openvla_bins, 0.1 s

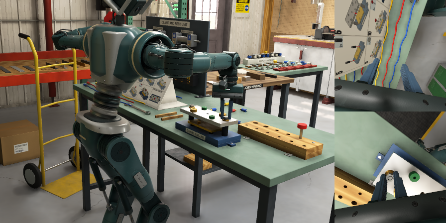R 220 16 1403, -2 96 27, -99 -6 13, 16. L -272 -258 2027, -3 96 28, -81 14 -57, 50. Base. Camera 506, 3 -96 -28

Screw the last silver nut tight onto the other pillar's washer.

128 128 128 128 129 128 60 128 128 128 128 128 128 115 128 128 128
